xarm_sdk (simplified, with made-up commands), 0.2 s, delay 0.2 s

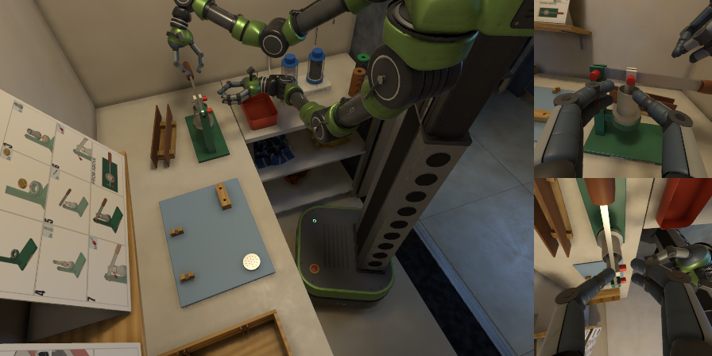R 676 -259 283, -34 41 -85, -86 -49 11, 22, tips 0 -20 145, 12 19 146, -12 19 147. L 560 -205 219, 86 52 -1, 52 -86 -1, 25, tips 0 22 145, 12 -20 146, -12 -21 147. Base. Camera 293 754 993, 7 -60 -80, -100 -9 -2
right.set_servo_cartesian([675.6, -259.2, 283.2, 172.9, 31.4, -63.9])
right.set_gripper_position(145)
right.move_thumb(0.0, -19.9, 145.4)
right.move_index(11.5, 18.9, 146.3)
right.move_middle(-11.5, 18.5, 146.5)
left.set_servo_cartesian([560.4, -204.9, 219.1, -125.5, -89.4, -23.3])
left.set_gripper_position(170)
left.move_thumb(0.0, 21.8, 145.2)
left.move_index(11.5, -20.2, 146.4)
left.move_middle(-11.5, -20.9, 146.7)
base.move(0.0, 0.0, 0.0)

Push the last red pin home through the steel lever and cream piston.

right.set_servo_cartesian([670.5, -260.4, 311.5, 172.9, 31.4, -63.9])
right.set_gripper_position(151)
right.move_thumb(0.0, -19.8, 145.5)
right.move_index(11.5, 18.4, 145.7)
right.move_middle(-11.5, 18.9, 145.9)
left.set_servo_cartesian([545.9, -189.0, 219.6, -265.2, -85.9, 116.3])
left.set_gripper_position(173)
left.move_thumb(0.0, 21.9, 145.1)
left.move_index(11.5, -20.6, 145.8)
left.move_middle(-11.5, -20.5, 146.6)
base.move(0.0, -0.1, 0.0)
